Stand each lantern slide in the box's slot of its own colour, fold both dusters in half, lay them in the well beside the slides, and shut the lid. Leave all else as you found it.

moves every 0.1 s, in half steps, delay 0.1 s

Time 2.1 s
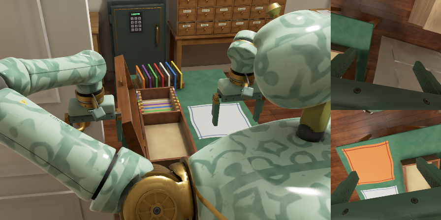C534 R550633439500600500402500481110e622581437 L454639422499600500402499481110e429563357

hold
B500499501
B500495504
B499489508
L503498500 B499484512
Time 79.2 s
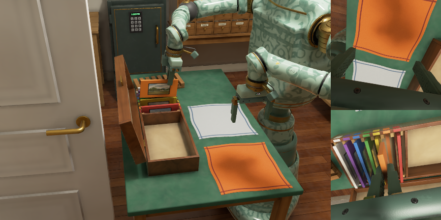C534 R504668551487599498519501402008e524611624 L573662483500600500401500483110e633609442

R503524494
R501512501
hold
hold
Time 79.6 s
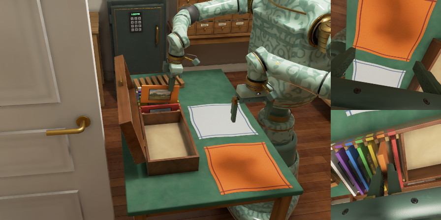C534 R505672551487599498517500401008e524613623 L573662483500600500401500483110e633609442

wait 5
R500506503
R500514503
R501518501
R504518501
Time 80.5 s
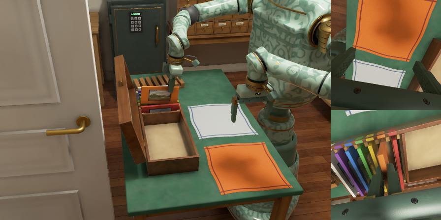C534 R505674551487599498517500401008e525615623 L573662483500600500401500483110e633609442

R507514501
R509508502
R504506501501500496500
R499510501501502493500
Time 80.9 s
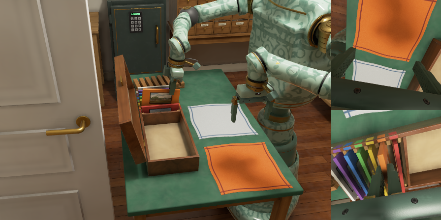C534 R506677551488599499517501401008e525616623 L573662483500600500401500483110e633609442

R496518499502500491500
R496526499501500490500
R493538499501500490500
R493546499501500493500
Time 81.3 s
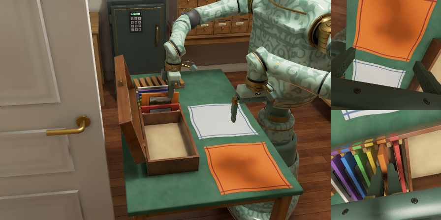C534 R504683551495600500517500401008e526619620 L573662483500600500401500483110e633609442

R493546499
R496538499
R496522502
hold
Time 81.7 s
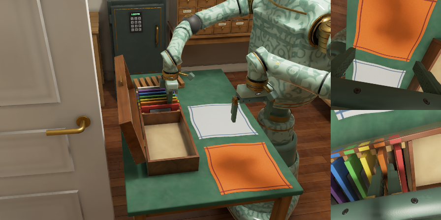C534 R504691551497600500517501401008e528624618 L573662483500600500401500483110e633609442

hold
R496500502500500500511
R496502502
R500500500
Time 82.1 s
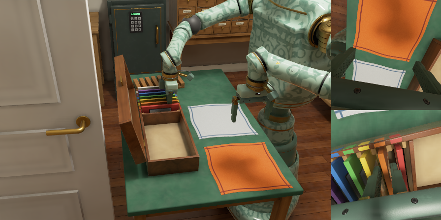C534 R503691551497600500517501401019e528624618 L573662483500600500401500483110e633609442

R503494500 L501500501500500500494
R501480501 L500504508
R503466503 L498510520500500500489
R513444506500490500500 L493518531
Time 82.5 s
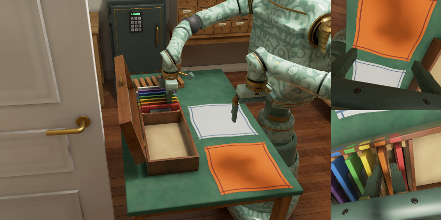C534 R503687551497600500517501401019e527622619 L572663485500600500401500483093e631609442

R527434511500476500504 L493524540500502500483
R548452519500458500500 L492530550
R564480528501444499504 L489534557499500501486
R572498533501438499500 L487538561
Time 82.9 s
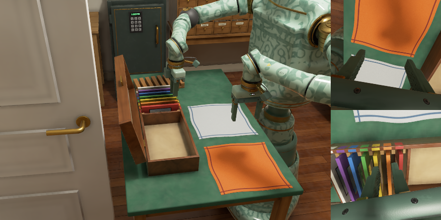C534 R512678555497600499544501410026e525618626 L570669495500600500401500484062e623614445

R575504533501436499503 L489542563500502500488
R577508535503434497500 L490544559
R577510535503432497503 L490546556500502500490
R578512533501432499500 L488548554
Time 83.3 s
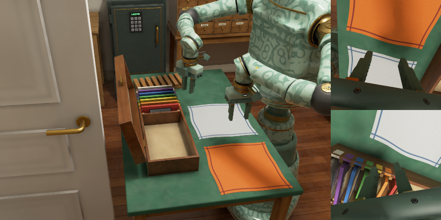C534 R528679562498600499580501440032e526621635 L568679508500600500401500485040e613621451

R580518534503434500500 L490548553500500500497
R581530536504434498500e515536522 L492548547
R582542537503436497500 L493548540
R578556536501442499500 L494544533
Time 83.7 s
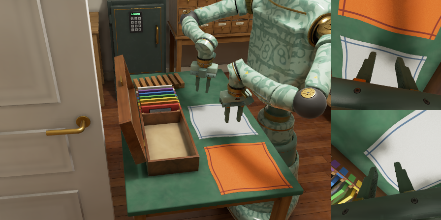C534 R545685569499600499599501485032e529628640 L566689518501600500401501485037e606629458

R571562532503450500503 L496536529
R552552523503464500500 L495526520
R533534514500478500500 L499520513500502500497
R516516506500490500500 L499510507500502500497
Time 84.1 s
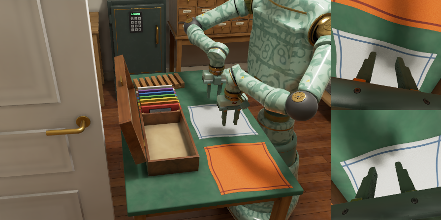C534 R556696575499600500599501513035e533636643 L565696522501600500401501486034e604634462

L500502503
hold
hold
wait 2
R501508501 L501508501
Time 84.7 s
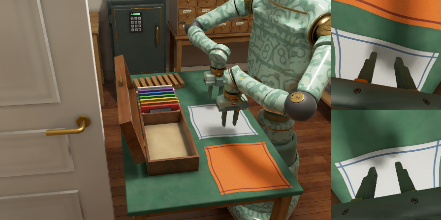C534 R557696575499600500599501514035e533636643 L565696523501600500401501486034e603634462

R501518501 L500518503500500503500
R503532503500500497500 L500532503
R503540503 L499540504
R503540503 L499540504
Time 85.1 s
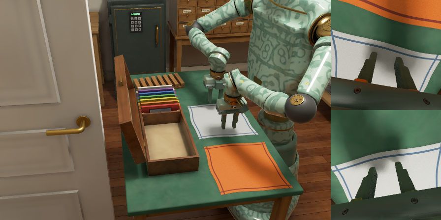C534 R557703575501600500599499514035e535640643 L565703523500600500401500486034e605638463

R501532501 L499532501
R500522500 L500522500
R501512501 L500514500
R501506501
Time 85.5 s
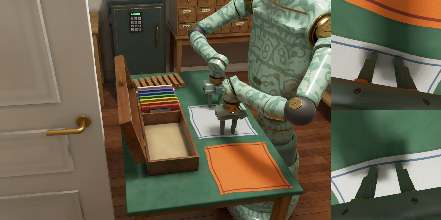C534 R557708575500600500599500514035e537643644 L564708524499600500401499486034e606640465

R501504501500500500497
hold
hold
hold
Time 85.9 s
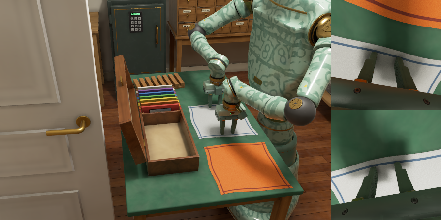C534 R557708575500600500599500514033e537643644 L564708524499600500401499486034e606640465

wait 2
R500502500500500500490 L503504500501502499490
R499502501500500500490
R500504503500500500490 L501504499500500500490
R499504504500500500490 L503504497500498500490
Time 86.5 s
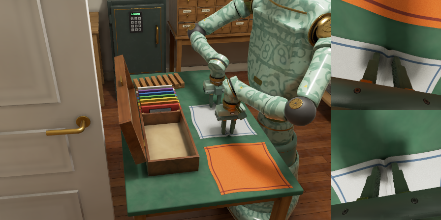C534 R557708575500600500599500514014e537643644 L564708524499600500401499487019e606640465

R499502504500500500493 L503504497500500500490
R499502504 L501504496501500499493
R499504504500502500495 L501504496
L503504494499500499495
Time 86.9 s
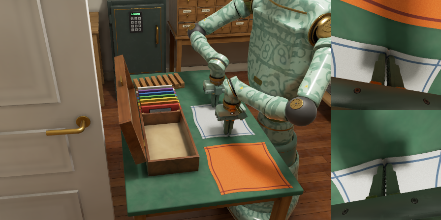C534 R557708576501600499599500514002e537643645 L564708523499600501401499487006e606640464

R497502506
L503502494
R499500504
R499498504 L501498496
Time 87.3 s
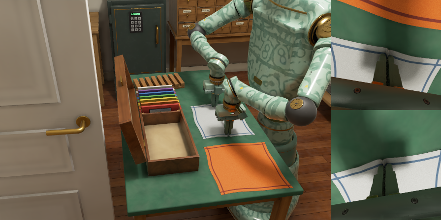C534 R557708576501600499599499514002e537643645 L564708523499600500401499487002e606640464

R499496504 L501496496
hold
L501498496
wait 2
R500484503 L501484496
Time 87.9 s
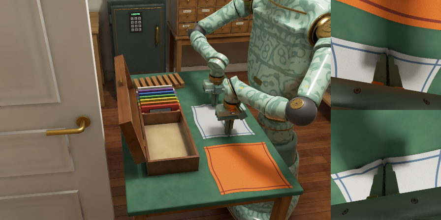C534 R557707576501600499599500514002e537642645 L564707523500600501401500487002e606640464

R500464503 L501464496
R500436503 L500436497
R500412503 L500412497
R500396503 L500396497e478444480
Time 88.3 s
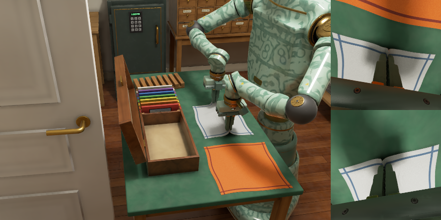C534 R557698576500600499599500514002e533635644 L564698523499600501401499487002e604633461

R501392501 L501392496
R500390500e468424482 L500390494
R493392493501498501500e472420477 L495392490499500501500
R479402476502498504500e474420466 L480402474499500504500
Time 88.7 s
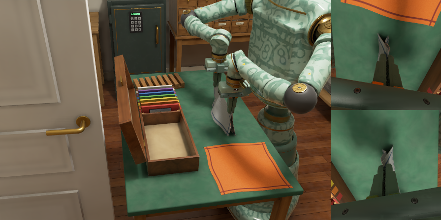C534 R557675576500600499599500514002e526620641 L564675523499600500401499487002e599619458

R465416455502498507500e479428454 L464416454497498506500
R449442434501498511500e489450444 L449440434498498509500
R437466424499498513500e496474439 L440466421496498513500
R429484417498498514500e501494436 L435484417498498514500
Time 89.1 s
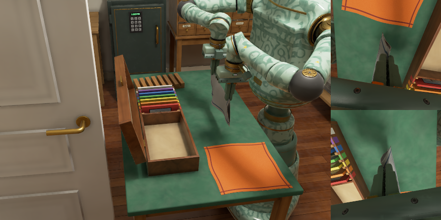C534 R548660565494600499599506515002e523609630 L556660512494600499401494486002e603611453

R429492414498498514500e505502435 L432492417497498516500
R429494414497498516500e508506434 L432494417497498516500
R429496417497498516500e512510433 L432494417497496516500
R425498421497498519500e515512438 L428494421497496516500
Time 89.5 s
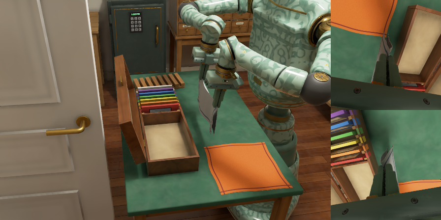C534 R533658547485599498598515516002e525610616 L541658494484599498402484485002e608613451

R420496427497498519500e517514443 L423496430495498517500
R415498442495498520500 L415498445495500520500
R409500458495498520500 L410500459495500520500
R407502472497500521500 L407500472495498523500
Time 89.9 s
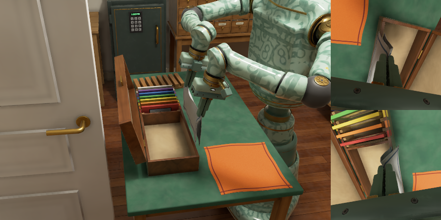C534 R516658532473596496595527517002e528612605 L525658480473596495405473484002e604616454

R406502482495500523500 L407500480495498523500
R404502483495500523500 L406502485495500523500
R404502486497500521500 L407502486497500521500
R412508487495500520500 L412508487495500520500
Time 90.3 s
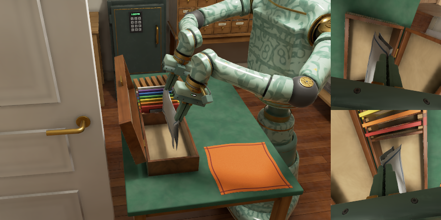C534 R496659528460591494590540516002e530614601 L505658476460591493410459484002e595619461

R422518488495498520500 L422516488495500520500
R444532493497498516500 L443530491495500517500
R466544496498500511500 L466542496496498513500
R477548498499500510500 L477548498
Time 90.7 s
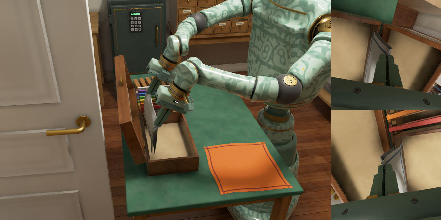C534 R482664525450586492585550515002e532617598 L491663473450586491415449486002e590623467

R479546500 L480546498499500504500
R482546499500500500500 L483546498
R489546501501500496500 L490546499500500497500
R513548504502500489500 L513546504502500489500
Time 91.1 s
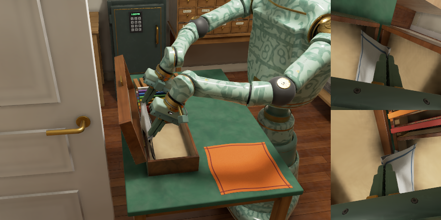C534 R478674524449586491584552515002e535620594 L487674472449585491416448486002e587626472

R536550508502500483500 L537546507503500481500
R553550510503500479500 L553548510503500479500
R559548513505500477500 L559548510503500476500
R560550514506500476500 L561548510504500474500
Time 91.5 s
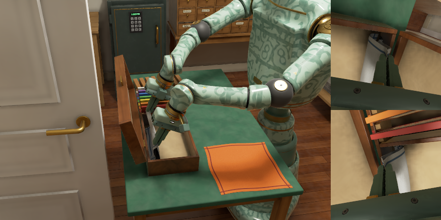C534 R486684526461592493590540516002e537625595 L495684474460591493410460484002e589630472

R560548511506500476500 L561548510504500474500
R560548511504500474500e507518501 L561546510503500476500
R561546513504500474500 L561546510503500476500
R559546513505500477500 L560546511504500474500
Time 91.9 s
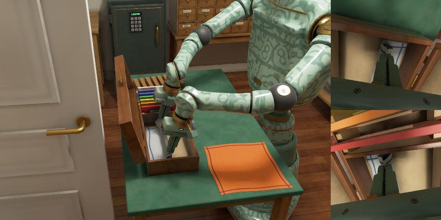C534 R499695528478597496596523517002e538630596 L507694476477597496404477484002e592633471

R554542512503502479500 L556542510505500477500
R541532508503502481500 L543532506503500481500
R527520506502500489500 L527520503502500489500
R513508504 L514508502500500494500
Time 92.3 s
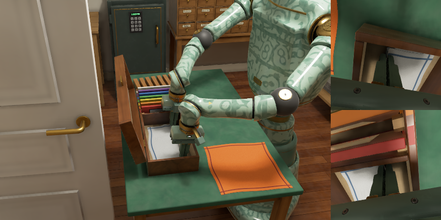C534 R509703530492600499598508517002e541634596 L517702478491600498402491483002e594636471

R506502503501500499500
hold
hold
R499500501500500500518 L500500500500500500518
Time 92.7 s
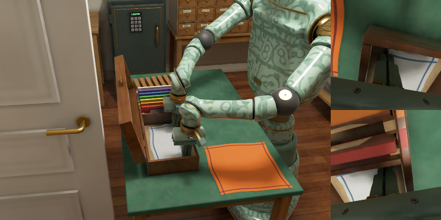C534 R510704530493600499598507517002e541634596 L518703478493600498402492483002e594636471

L500502500
L500500500
R501496499 L501494501
R501484499 L501482501
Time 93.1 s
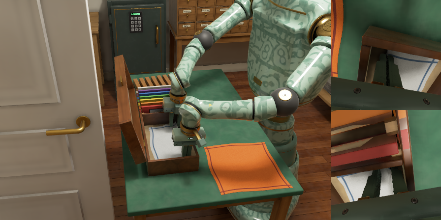C534 R509704531493600500598507517020e541634596 L518703478493600498402492483002e594636471

R503466500 L501468501
R501438501 L500440503e498470482
R501416501 L501414501
R507402498 L510400498
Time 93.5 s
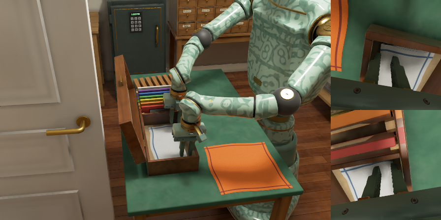C534 R510694530492600499598508517020e537630599 L518694478492600498402492483020e594630467

R521406495501500499505 L527406494501500499505
R557434487501498496500 L562436486501498496500
R595468478501498496504 L597472480503498494504
R616494473501498496500 L619496476503498494500
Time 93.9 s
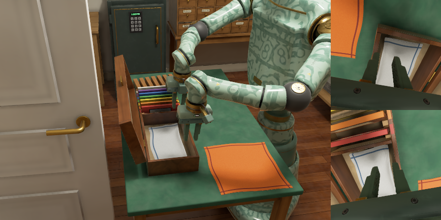C534 R518678529494600499598506518029e535625600 L527678476494600498402493482029e604625457

R622506470501498496504 L625506476503498494504
R620514472501498493500 L624514477501498493500
R616520473 L618520477501498493500
R609530475500500494500 L612530478
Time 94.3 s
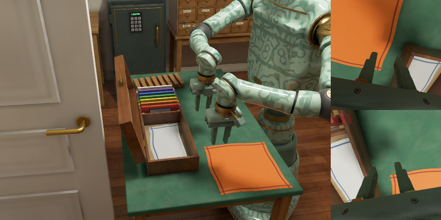C534 R543680523497600500598503519033e539628594 L552680471497600499402497481033e626623447

R602542477 L605542479501500496500
R588554480501498496500 L593554481501498496500
R574558484 L576558485501498496500
R553546489 L553546489
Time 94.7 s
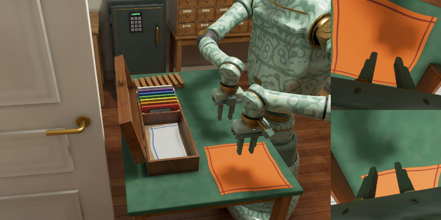C534 R563690518499600501598501520033e547634587 L573690467499600500402499480033e643621444

R532528494499500499500 L534530493
R513514498 L515514498
R506504500 L506504500
hold
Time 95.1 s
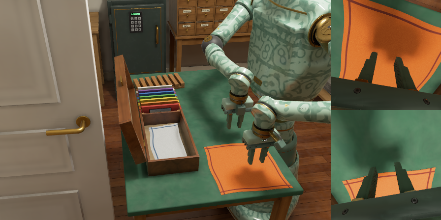C534 R569695517500600500598500520033e550637586 L579695466500600500402500480033e646621444

hold
B500501500
B501507497
B502518492
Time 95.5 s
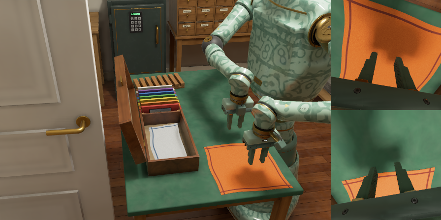C534 R569695517500600500598500520033e550637585 L580695465500600500402500480033e646621443

R500500497 B503529488
B504536486
B504536485
B503530487
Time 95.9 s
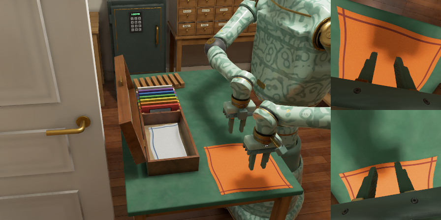C534 R570695506500600500599500516033e554637575 L579695455500600500401500483033e644621429

B502519492
hold
hold
hold
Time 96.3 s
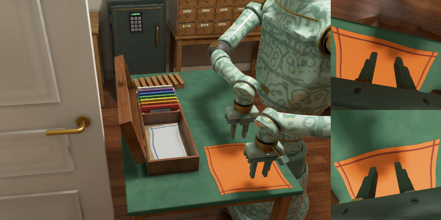C534 R570695501500600500599500514033e555637572 L578695449500600500401500485033e643621424

hold
hold
hold
hold
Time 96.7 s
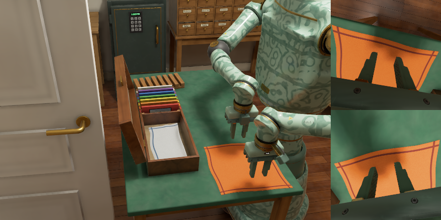C534 R570695501500600500599500514033e555637572 L578695450500600500401500485033e643621424

R499508501 L500508503
R500520500 L500520500
R499534501 L500534500500502500500
R499544501 L499544501
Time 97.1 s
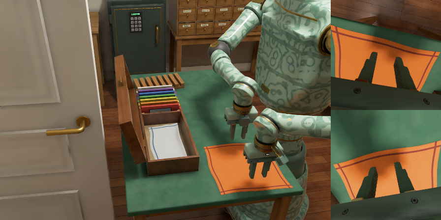C534 R570698501500600500599500514033e556639572 L578698450500600500401500485033e643623425

R499546501 L499544501500502500500
R500536500 L499536501
R500524500 L501524501
R500514500 L501514501
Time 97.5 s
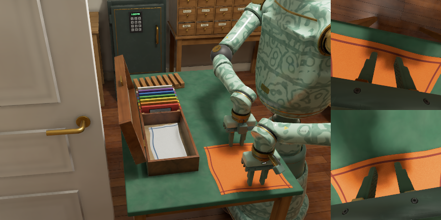C534 R570707501500600500599500514033e559642572 L577707450500600500401500487033e641627426

R499506501 L500506500
hold
hold
hold
R500504503500500500490 L501502499500500500490
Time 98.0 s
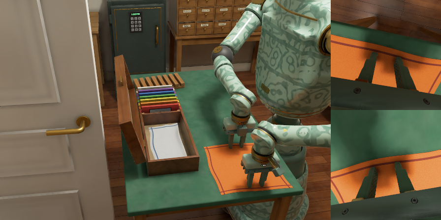C534 R570708501500600500599500515033e559642572 L577708450500600500401500486033e641627426

R500504503500500500490 L501502499500500500490
R500504503500500500490 L501502499500500500490
R499504504500500500490
R497504506500500500492 L503504497500500500492
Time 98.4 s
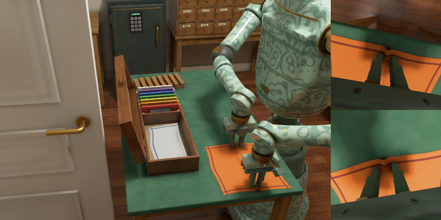C534 R570708502500600500599500515014e559643572 L577708450500600500401500486015e641627426

hold
R499504504501500501495 L503502494499500499495
R497504506
R497504506 L503502494
